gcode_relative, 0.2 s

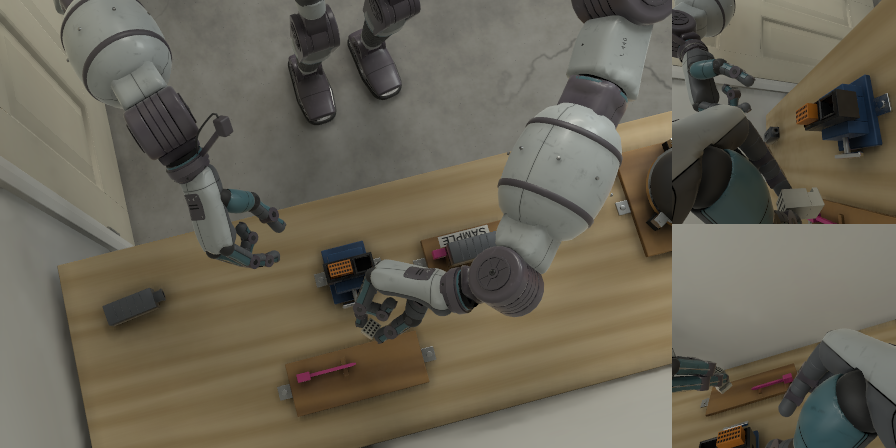R 558 -360 149, 38 60 -71, 84 -54 0, 14, tips 22 34 153, 23 82 155, 8 54 93. L 737 -265 123, 37 -59 -72, 84 54 -1, 6, tips 21 -38 153, 24 -74 155, 9 -55 79. Base. Camera 794 -353 1368, -18 8 -98, 38 93 0

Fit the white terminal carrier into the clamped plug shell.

T1 G91 G1 X0.0 Y0.0 Z0.0 A0.0 B0.0 C0.0 S14.3
T2 G91 G1 X-30.8 Y11.3 Z9.2 A-0.2 B0.0 C-12.8 S0.0
